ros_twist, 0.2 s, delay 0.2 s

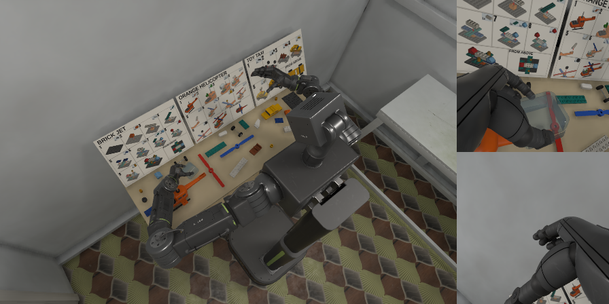R 425 -123 537, 17 99 0, 97 -17 17, 81, tips 13 -10 103, 18 89 104, 3 89 105, -11 90 102, -24 88 86. L 421 271 208, -11 -81 -58, -94 -11 33, 33, tips 12 -7 104, 13 -68 105, 5 -38 53, -8 -35 47, -18 -35 42. Base. Camera -97 464 1404, 36 -29 -89, -60 -80 2

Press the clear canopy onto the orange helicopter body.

right_twist: {linear: {x: 0.000, y: 0.000, z: 0.000}, angular: {x: 0.00, y: 0.00, z: 0.00}}
right_gripper: {position: 0.081}
right_thumb: {thumb_x: 0.000, thumb_y: 0.000, thumb_z: 0.000}
right_index: {index_x: 0.000, index_y: 0.000, index_z: 0.000}
right_middle: {middle_x: 0.000, middle_y: 0.000, middle_z: 0.000}
right_ring: {ring_x: 0.000, ring_y: 0.000, ring_z: 0.000}
right_little: {little_x: 0.000, little_y: 0.000, little_z: 0.000}
left_twist: {linear: {x: -0.010, y: 0.211, z: -0.069}, angular: {x: 0.13, y: -0.16, z: -0.07}}
left_gripper: {position: 0.018}
left_thumb: {thumb_x: 0.000, thumb_y: 0.000, thumb_z: 0.000}
left_index: {index_x: 0.000, index_y: 0.000, index_z: 0.000}
left_middle: {middle_x: 0.000, middle_y: 0.000, middle_z: 0.000}
left_ring: {ring_x: 0.000, ring_y: 0.000, ring_z: 0.000}
left_little: {little_x: 0.000, little_y: 0.000, little_z: 0.000}
cmd_vel: {linear: {x: 0.000, y: 0.000}, angular: {z: 0.00}}
